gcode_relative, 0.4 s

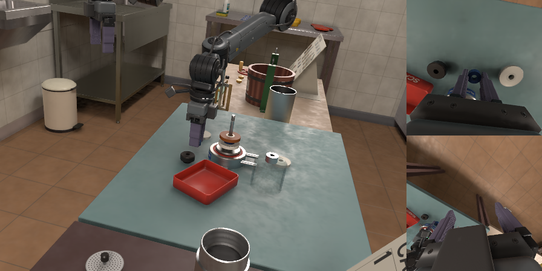R 370 -212 240, 0 0 -100, -50 -87 0, 94. L 354 120 30, 0 0 -100, -98 -18 1, 29. Camera 1213 515 492, -83 -36 -43, -45 89 12

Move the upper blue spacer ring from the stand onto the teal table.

T1 G91 G1 X0.0 Y-0.1 Z0.0
T2 G91 G1 X-0.2 Y0.1 Z-13.6 A0.0 B0.0 C0.0 S44.1
